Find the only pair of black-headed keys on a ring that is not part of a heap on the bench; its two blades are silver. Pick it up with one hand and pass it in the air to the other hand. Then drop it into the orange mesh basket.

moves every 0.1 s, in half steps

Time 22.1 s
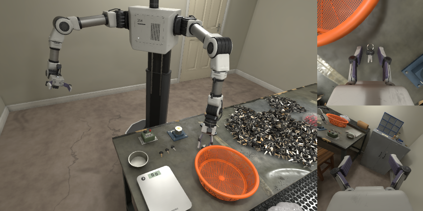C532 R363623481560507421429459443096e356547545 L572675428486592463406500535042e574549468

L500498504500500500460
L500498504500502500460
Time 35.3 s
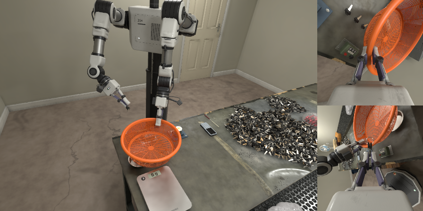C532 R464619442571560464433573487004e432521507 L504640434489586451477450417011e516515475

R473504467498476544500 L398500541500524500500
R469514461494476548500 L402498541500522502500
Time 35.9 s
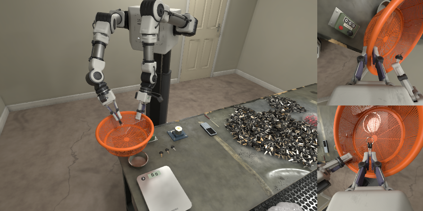C532 R455633430547585475414536464004e432534506 L480640444480587454461450422011e494516488

R491556489500490520500
R496528498 L500498502
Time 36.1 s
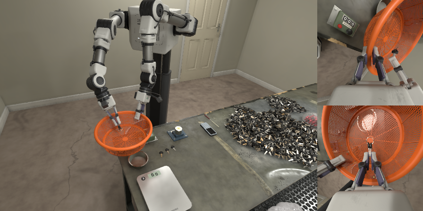C532 R454638428542588477413531461004e432542505 L479640444479587455461450423011e493516488

R500510504
L500498504
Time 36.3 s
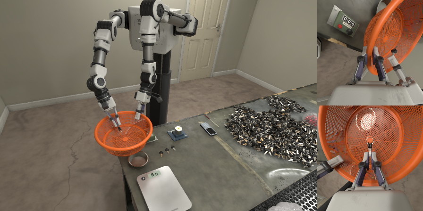C532 R454639428542588476413531461004e432544505 L480640444479587455461450423011e493516488

R501498508500500500500
hold
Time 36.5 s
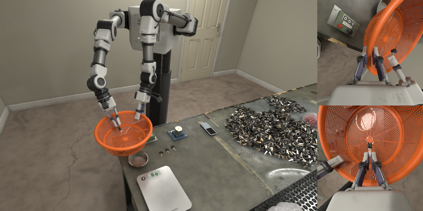C532 R454639428542588476413531461004e433544505 L479640444479587455461450423011e493516488

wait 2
R501498506
hold
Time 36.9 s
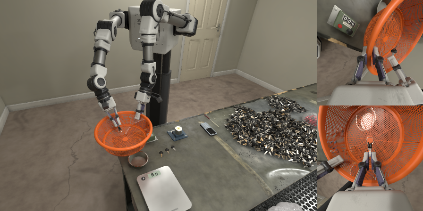C532 R454639428542588476413531461004e433544505 L479640444479587455461450423011e493516488

R501496506
hold
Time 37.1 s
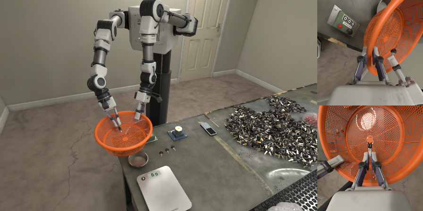C532 R454639429542588476413531461004e433543505 L479640444479587455461450423011e493516488

hold
R500498504500500500531
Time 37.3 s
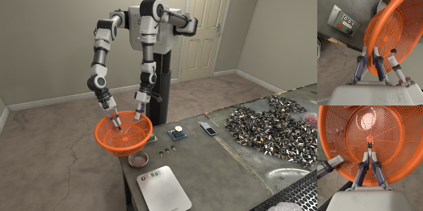C532 R454639429542588476413531461004e433543505 L479640444479587455461450423011e493516488

hold
hold
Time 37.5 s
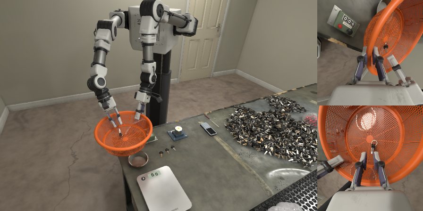C532 R454639429542588477413531461029e433543505 L479640444479587455461450423011e493516488

hold
hold
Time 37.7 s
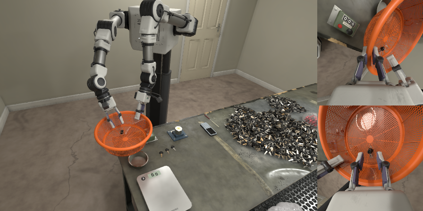C532 R454639429542588477413531461036e433543505 L479640444479587455461450423011e493516488

hold
R497488508500500500503
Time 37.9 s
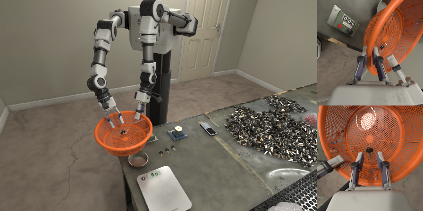C532 R454639429542588476413531461036e433543505 L479640444479587455461450423011e493516488

R489472511
R478452516500500500506
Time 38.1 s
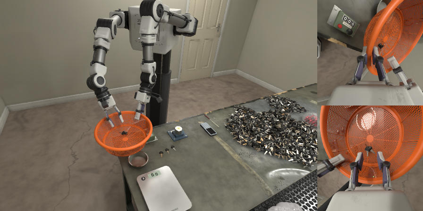C532 R453637429542588476413531461039e432540505 L479640444479587455461450423011e493516488

R470436523
R463428535500500500504 L512496497498496502500
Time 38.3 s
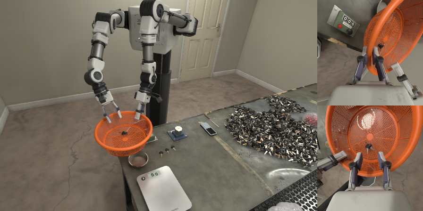C532 R450630431542588476413531462042e432532506 L479640444479587455461450423011e493516488

R460430547 L531496489498492502500
R459438555500498500503 L556498477498486502500
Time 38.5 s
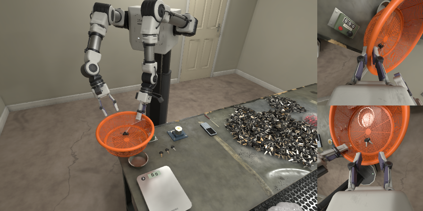C532 R445623436541588475413530462046e431521507 L482640443480586454463450422011e496516486

R461448557 L579498467498482500500
R465460551 L594498462498478500500
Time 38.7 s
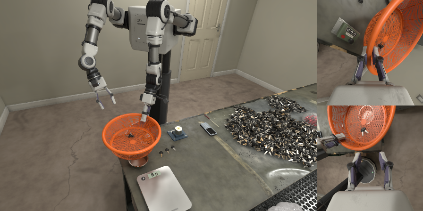C532 R441617441541588475413530461049e429513510 L490640439483586452468449420011e503516481

R474472542 L600498461498476500500
R483482529 L602498463498476500500
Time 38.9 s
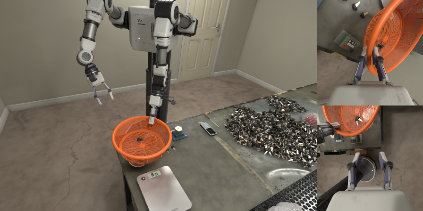C532 R438614445542588475413530461049e427508512 L501640435486586451475449417011e512515477

L604496463498476500500
L604496465498476498500
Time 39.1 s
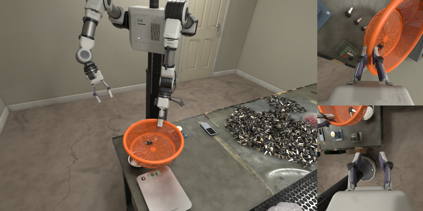C532 R437613447542588476413530461049e427506512 L512640430490586450483449416011e522515472

L603498467500476498500
L601498467498478500500
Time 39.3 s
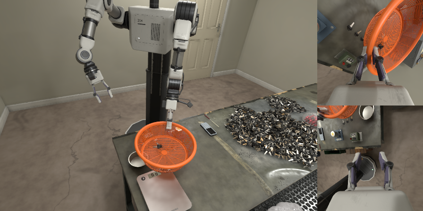C532 R437613447542588476413531461049e427507512 L523640426495587450490450414011e533516470

L603496469498478500500
L603500471498478498500
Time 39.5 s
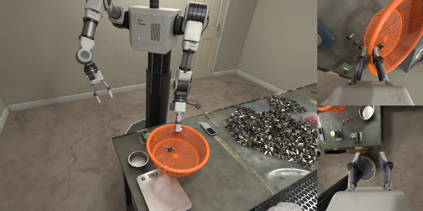C532 R437613447542588476413531461049e427507512 L534640423498587450497450414011e543516468

L603508471498478498500
L601518473498478498500
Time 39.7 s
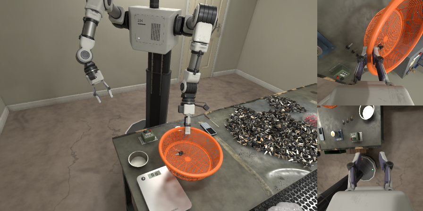C532 R437613447542588476413531461049e427507512 L545641419503587450503450413011e553518468

L597528477498478500500
L592534480498478500500
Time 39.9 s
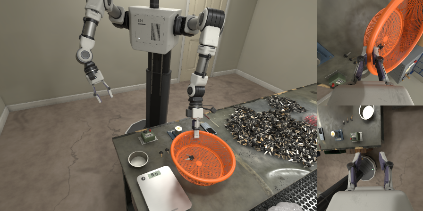C532 R437613447542588476413531461049e427507512 L555644416506587451510450414011e560522467

L590538486498478498500
L577542489498482498500
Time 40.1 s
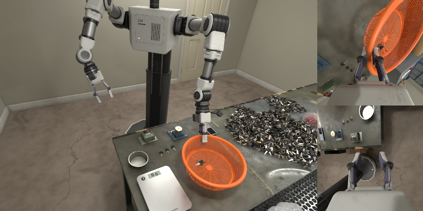C532 R437613447542588476413531461049e427507512 L565649414510587452517451415011e565527467

L557546491496486498500
L537546495
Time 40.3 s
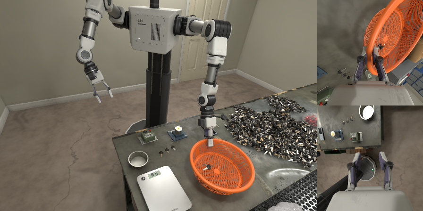C532 R437613447542588476413530461049e427507512 L572654413513587452521450416011e567533467

L520544498
L510536499
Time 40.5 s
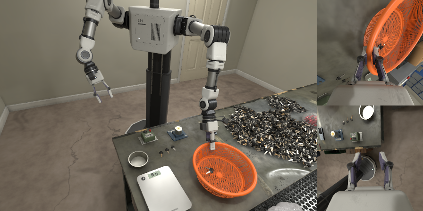C532 R437613447542588476413531461049e427507512 L574659412514586452522450416011e567538466

L506526501
L502512502
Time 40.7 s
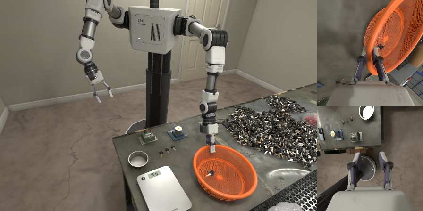C532 R437613447542588476413531461049e427507512 L575663412514586451522449417011e566541466

L500504504
hold
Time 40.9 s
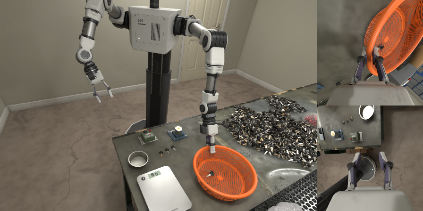C532 R437613447542588476413531461049e427507512 L575663412514586451522449417011e566542466

hold
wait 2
R498500502
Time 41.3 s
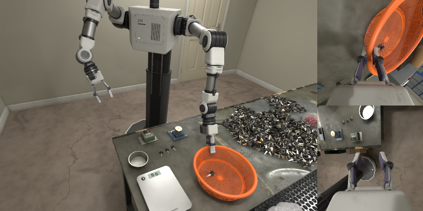C532 R437613447542588476413531461049e427507512 L575663412514586451522449417011e566542466

hold
R498498502
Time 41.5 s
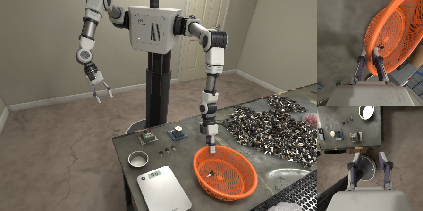C532 R437614447542588476413531461049e427507512 L575663412514586451522449417011e566542466

hold
hold
L500496502
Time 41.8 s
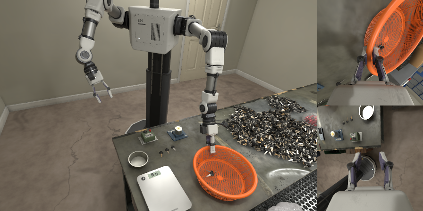C532 R437614447542588476413531461049e427507512 L575663412514586451522449417011e566542466

hold
L498498502498500500500
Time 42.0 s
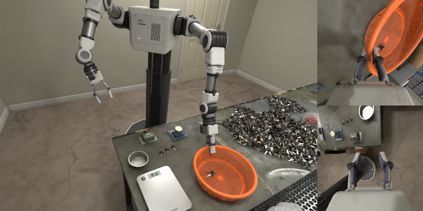C532 R437614446542588476413531461049e427507512 L575663412514586451522449417011e566542466

hold
hold
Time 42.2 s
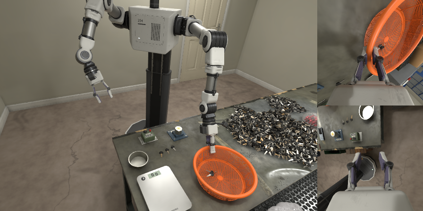C532 R437613447542588476413531461049e427507512 L575663412514586451522449417011e566542466

hold
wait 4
L500498502500500500533
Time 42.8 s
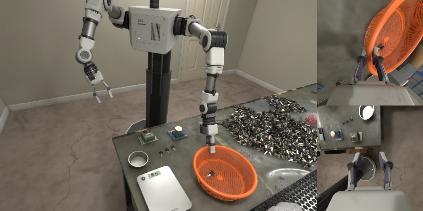C532 R437613447542588476413531461049e427507512 L575663412514586451522449417011e566542466

hold
hold
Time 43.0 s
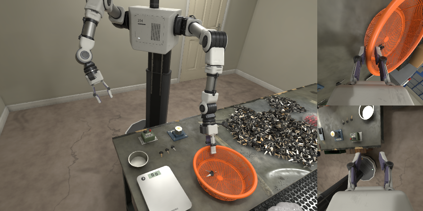C532 R437614447542588476413531461049e427507512 L575663412514586451522449417036e566542466

hold
L498494504
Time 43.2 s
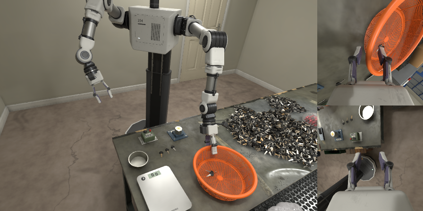C532 R437614446542588476413531461049e427507512 L575663412514586451522449417044e566542466

L497484512502500500500
L494470520502498500504
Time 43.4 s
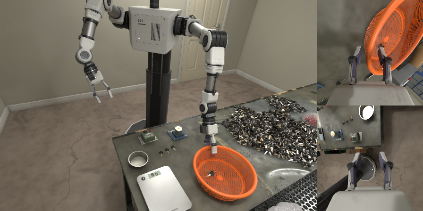C532 R437614446542588476413531461049e427507512 L575662413514586451522449417044e566541466

L491450529502498500500
L486434539502500500505
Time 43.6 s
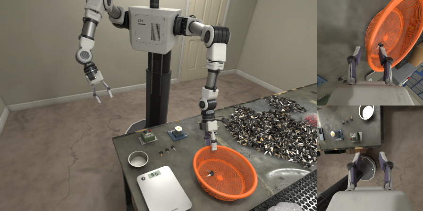C532 R437614446542588476413531461049e427507512 L574658415514586452523450417048e568535467

L474424540502502502500
L461424537501504506500
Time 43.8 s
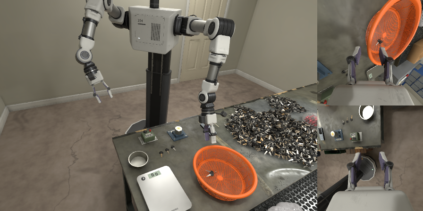C532 R437613447542588476413531461049e427507512 L572650419513587452522450416050e571527468

L451430530503504508500
L448440523503506508500
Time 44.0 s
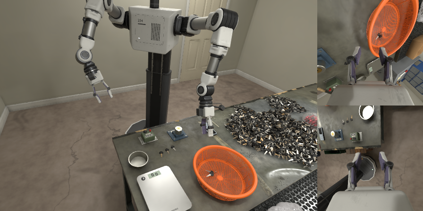C532 R437613447542588476413531461049e426507512 L567642423510587452523451416050e573519470

L452452516501506508500
L465464511501504506500
